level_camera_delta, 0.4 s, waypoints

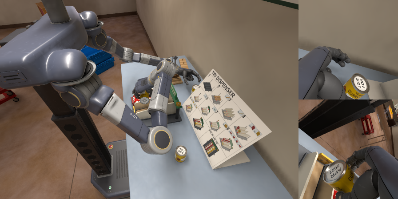R -59 548 601, 1 93 36, -100 1 -1, 47, tips 15 13 124, 24 75 125, 6 75 125, -10 42 56, -22 42 51. L 275 634 820, 32 38 -87, -94 0 -35, 81, tips 15 1 124, 24 -95 125, 6 -94 126, -10 -40 66, -22 -39 59. Base. Camera 720, -4 69 72, 100 5 0

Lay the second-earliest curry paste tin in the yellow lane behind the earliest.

R497539504501482496486t502523496i499488498m500489497r500500500l500500500 L500500500t500500500i500500500m500500500r500499500l500500500 B500500500
